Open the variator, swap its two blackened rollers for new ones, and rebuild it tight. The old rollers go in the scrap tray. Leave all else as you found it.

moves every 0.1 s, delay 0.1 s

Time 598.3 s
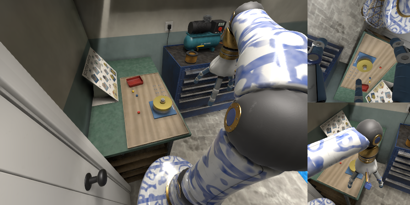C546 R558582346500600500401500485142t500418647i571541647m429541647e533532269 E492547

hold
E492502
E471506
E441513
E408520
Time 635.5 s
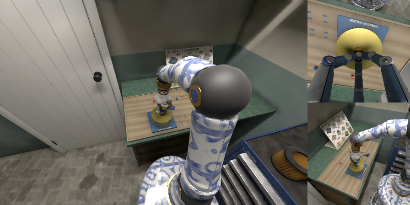C546 R508635361500600500400500496016t500484646i514508647m486508646e526536290 E492547

R500499500500444500500
R500500500500445500500t500509496i487493494m513494494
R500500500500452500500t500503499i495498498m505498498
R500499500500462500500t500499500i501500500m499500500
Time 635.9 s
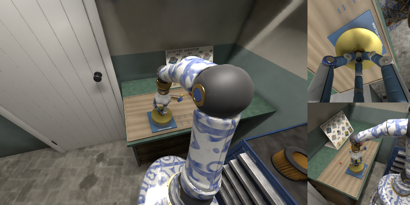C546 R508635361500600500436500423017t500484646i515508647m486508646e527536290 E492547

Rt500499500i501500500m499501500
R500500500500504500500t500498500i501500500m499501500
R500500500500527500500t500498499i502500499m499501499
R500500500500543500500t500495499i505503499m495503499
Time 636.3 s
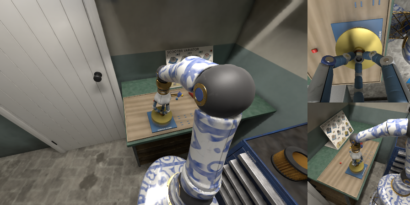C546 R508634361500600500461500408021t500481646i516509647m484509647e527536290 E492547

R500500500501550500500t500496500
R500500500501551500500t500497501m496502500
R500500500500551500500i501501500
R500500500500551500500
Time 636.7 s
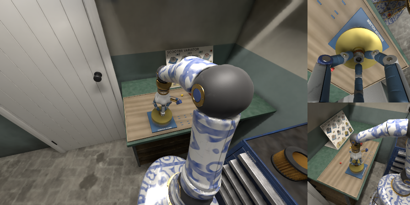C546 R508635361500600500411500455031t500477646i521512646m480511646e526536290 E492547

R500500500500550500500
R500499500500550500500
R500499500500551500500
R500500500500551500500
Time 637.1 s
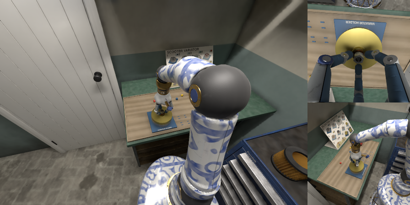C546 R508635361500600500405500530031t500476647i521512646m479511646e525536290 E492547

R500500500501550500500
R500500500501550500500
R500500500500551500500
R501500500500551500500
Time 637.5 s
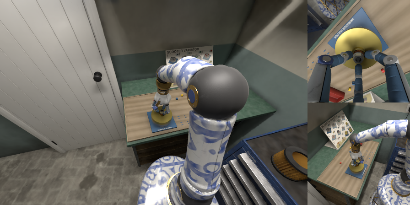C546 R507635361500600500453500588031t500476647i521512646m479511646e524536289 E492547

R500500500500551500500
R500499500501551500500
R500500500501551500500
R500500500500550500500
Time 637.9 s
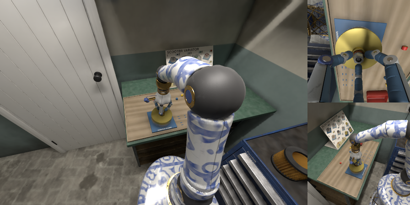C546 R508635361500600500529500596031t500476647i521512646m479511646e523536289 E492547

R500500500500550500500
R500500500501550500500
R500499500501551500500
R500499500500551500500
